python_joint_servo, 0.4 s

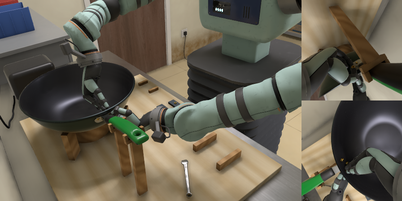R joints 72 37 -56 77 107 -83 153, 576 -20 1017, 1 88 -47, 26 -45 -85, 0, tips 10 36 105, 18 39 105, 3 43 106. L joints 72 44 -93 85 -106 -22 26, 577 -2 1006, 50 -75 44, -9 47 88, 4, tips 14 -27 90, 15 -51 92, 6 -36 62. Torso joints 301. Base. Camera 831 484 1397, -52 -65 -56, -75 66 -7
right.servo_j([1.250, 0.638, -0.974, 1.336, 1.871, -1.449, 2.667])
right.gripper.move(0.000)
right.move_thumb(0.010, 0.036, 0.105)
right.move_index(0.018, 0.039, 0.105)
right.move_middle(0.003, 0.043, 0.106)
left.servo_j([1.264, 0.763, -1.626, 1.480, -1.846, -0.390, 0.452])
left.gripper.move(0.004)
left.move_thumb(0.014, -0.027, 0.090)
left.move_index(0.015, -0.051, 0.092)
left.move_middle(0.006, -0.036, 0.062)
torso.move(0.301)
base.move(0.000, 0.000, 0.000)

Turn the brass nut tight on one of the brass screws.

right.servo_j([1.250, 0.637, -0.974, 1.335, 1.870, -1.448, 2.667])
right.move_thumb(0.013, 0.039, 0.104)
right.move_index(0.017, 0.040, 0.105)
right.move_middle(0.003, 0.042, 0.105)
left.servo_j([1.261, 0.759, -1.626, 1.476, -1.846, -0.391, 0.450])
left.gripper.move(0.000)
left.move_thumb(0.015, -0.028, 0.090)
left.move_index(0.016, -0.044, 0.092)
left.move_middle(0.005, -0.037, 0.062)
